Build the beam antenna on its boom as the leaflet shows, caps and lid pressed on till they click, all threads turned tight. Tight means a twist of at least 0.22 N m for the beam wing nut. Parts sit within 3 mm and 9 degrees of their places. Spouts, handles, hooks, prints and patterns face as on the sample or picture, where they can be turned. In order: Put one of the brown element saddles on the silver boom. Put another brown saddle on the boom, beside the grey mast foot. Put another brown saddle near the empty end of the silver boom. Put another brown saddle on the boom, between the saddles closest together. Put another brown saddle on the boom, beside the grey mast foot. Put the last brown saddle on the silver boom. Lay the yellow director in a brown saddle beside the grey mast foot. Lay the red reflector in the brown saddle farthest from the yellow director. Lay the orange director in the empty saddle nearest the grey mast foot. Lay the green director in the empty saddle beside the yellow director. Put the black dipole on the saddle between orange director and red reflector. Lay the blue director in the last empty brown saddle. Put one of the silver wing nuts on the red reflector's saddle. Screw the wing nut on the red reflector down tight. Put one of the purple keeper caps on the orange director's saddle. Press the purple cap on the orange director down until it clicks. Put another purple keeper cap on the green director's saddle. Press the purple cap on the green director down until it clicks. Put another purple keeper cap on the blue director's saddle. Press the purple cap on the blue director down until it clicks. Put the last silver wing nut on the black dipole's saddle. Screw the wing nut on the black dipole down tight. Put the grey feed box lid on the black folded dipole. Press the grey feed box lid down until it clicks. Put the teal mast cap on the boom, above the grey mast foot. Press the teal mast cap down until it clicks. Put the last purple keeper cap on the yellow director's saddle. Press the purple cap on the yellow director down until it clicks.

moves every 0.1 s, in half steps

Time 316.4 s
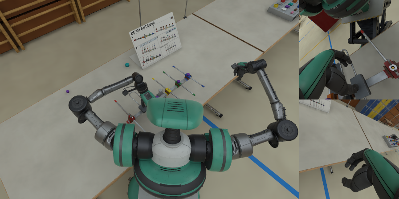C554 R627728458502600500507499600027t515526624i524568625m506568625r490540566l478539560e644708356 L491753416496600506433493574058t514490625i524417625m506417625r490460566l479461559e408709392

L498494502
L498482502t501500500i500501500m500501500
L486470507498494498500t500497500i500505500m500505500
L469468512498484500500
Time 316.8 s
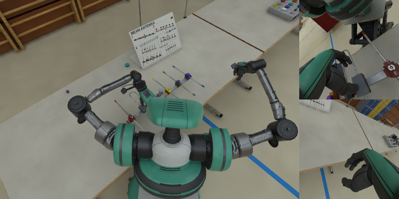C554 R627728459502600500507500600027t515526624i524568625m506568625r490540566l478539560e644708356 L489749417496600505431494572054t515488625i524420625m506419625r490460566l479461559e407709392

R500500498 L446478522498470500500t500496500i500504500m500504500
L424496532500456500500t500497500m500502500e455500435
L409508539498448498500t500499500
L403510542498446498500t501493499i499504500m500504499r500500499
